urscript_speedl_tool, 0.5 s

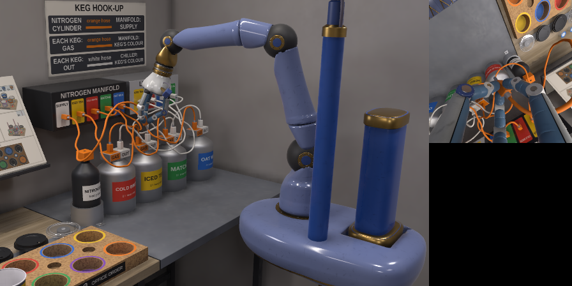R -203 350 1582, -32 95 2, -95 -32 8, 9, tips 0 -10 143, 13 5 145, -13 6 145. Base. Camera 702, 1 26 97, 100 -2 0

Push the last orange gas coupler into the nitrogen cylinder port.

speedl(in_tool([0.013, 0.236, 0.028, -0.50, -0.05, 0.06]), a=5)
rq_move(255)
set_thumb([0.000, 0.000, 0.000])
set_index([0.000, 0.000, -0.002])
set_middle([0.002, 0.001, 0.000])
set_base([0.000, 0.000, 0.000])
